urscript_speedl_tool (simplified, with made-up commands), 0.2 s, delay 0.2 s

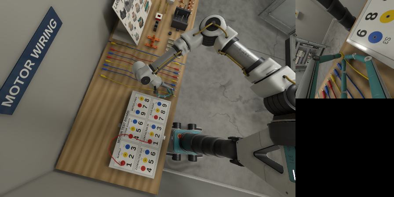R 246 826 245, 73 64 -24, -61 76 20, 10, tips 0 -20 200, 7 1 196, -7 0 197. Base. Camera 847, 11 96 24, 99 -12 0

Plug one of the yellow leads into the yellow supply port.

speedl(in_tool([0.106, -0.158, -0.190, -0.41, -0.08, -0.07]), a=5)
rq_move(239)
set_thumb([0.000, 0.000, 0.000])
set_index([0.000, 0.000, 0.000])
set_middle([0.000, 0.000, 0.000])
set_base([0.000, 0.000, 0.00])
